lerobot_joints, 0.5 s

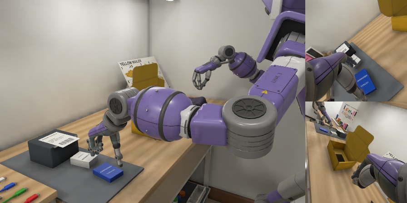R joints 44 46 0 125 66 -80 -7, 471 -217 941, 13 11 -98, 76 63 17, 0, tips 13 39 123, 21 48 125, 4 50 125, -12 51 122. L joints 46 67 -16 90 69 -56 -2, 528 441 848, -1 0 -100, -99 14 1, 96, tips 15 9 124, 23 -102 125, 6 -102 125, -10 -40 66. Torso joints 397. Base. Camera 84 930 1214, 48 -83 -28, -86 -50 0
{"right_j1.pos": 43.7, "right_j2.pos": 45.7, "right_j3.pos": 0.2, "right_j4.pos": 124.8, "right_j5.pos": 66.3, "right_j6.pos": -80.1, "right_j7.pos": -7.2, "right_grip.pos": 0, "right_thumb_x.pos": 13.0, "right_thumb_y.pos": 39.5, "right_thumb_z.pos": 123.3, "right_index_x.pos": 21.4, "right_index_y.pos": 47.7, "right_index_z.pos": 124.7, "right_middle_x.pos": 3.6, "right_middle_y.pos": 49.8, "right_middle_z.pos": 124.6, "right_ring_x.pos": -12.4, "right_ring_y.pos": 51.2, "right_ring_z.pos": 122.1, "left_j1.pos": 46.2, "left_j2.pos": 66.7, "left_j3.pos": -16.0, "left_j4.pos": 90.1, "left_j5.pos": 69.1, "left_j6.pos": -56.0, "left_j7.pos": -1.7, "left_grip.pos": 100, "left_thumb_x.pos": 15.1, "left_thumb_y.pos": 8.6, "left_thumb_z.pos": 123.9, "left_index_x.pos": 23.4, "left_index_y.pos": -102.3, "left_index_z.pos": 125.2, "left_middle_x.pos": 6.0, "left_middle_y.pos": -102.2, "left_middle_z.pos": 124.8, "left_ring_x.pos": -10.1, "left_ring_y.pos": -40.0, "left_ring_z.pos": 65.7, "t1.pos": 396.7, "forward.pos": 0.0, "left.pos": 0.0, "turn_left.pos": 0.0}

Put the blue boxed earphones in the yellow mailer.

{"right_j1.pos": 43.7, "right_j2.pos": 45.7, "right_j3.pos": 0.2, "right_j4.pos": 124.8, "right_j5.pos": 66.3, "right_j6.pos": -80.1, "right_j7.pos": -7.2, "right_grip.pos": 0, "right_thumb_x.pos": 13.8, "right_thumb_y.pos": 42.3, "right_thumb_z.pos": 122.3, "right_index_x.pos": 21.8, "right_index_y.pos": 49.0, "right_index_z.pos": 124.8, "right_middle_x.pos": 3.6, "right_middle_y.pos": 48.9, "right_middle_z.pos": 125.3, "right_ring_x.pos": -12.3, "right_ring_y.pos": 51.6, "right_ring_z.pos": 122.0, "left_j1.pos": 44.6, "left_j2.pos": 64.4, "left_j3.pos": -17.0, "left_j4.pos": 88.2, "left_j5.pos": 67.2, "left_j6.pos": -52.9, "left_j7.pos": -2.7, "left_grip.pos": 100, "left_thumb_x.pos": 15.1, "left_thumb_y.pos": 8.4, "left_thumb_z.pos": 123.5, "left_index_x.pos": 23.4, "left_index_y.pos": -102.3, "left_index_z.pos": 125.2, "left_middle_x.pos": 6.1, "left_middle_y.pos": -102.0, "left_middle_z.pos": 124.8, "left_ring_x.pos": -10.1, "left_ring_y.pos": -40.0, "left_ring_z.pos": 65.8, "t1.pos": 396.7, "forward.pos": -0.1, "left.pos": 0.0, "turn_left.pos": 0.0}
